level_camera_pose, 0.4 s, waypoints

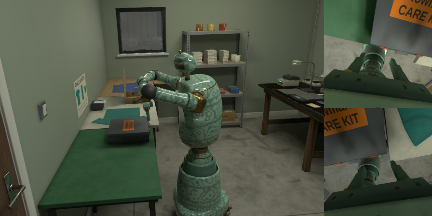R -140 626 1871, 11 99 1, -11 0 99, 70. L -115 624 1656, 10 99 1, -9 0 100, 70. Base. Camera 803, -1 32 95, 100 3 0
R465656718511599501489500599070 L471656664510599501491500600070 B500500500

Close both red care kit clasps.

done
